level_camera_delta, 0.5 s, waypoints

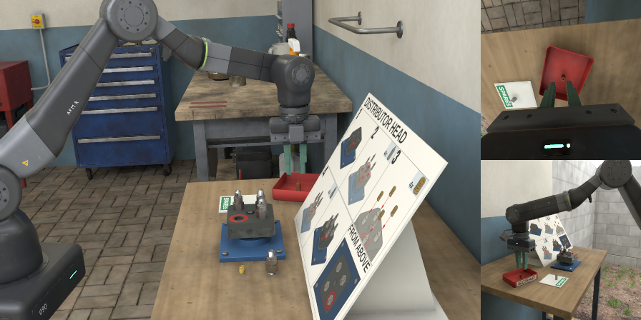R 107 413 1163, 0 100 0, 100 0 0, 21. Base. Camera 475, -2 31 95, 100 5 0

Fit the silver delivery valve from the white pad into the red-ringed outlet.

R413468465500501500500 B500500500
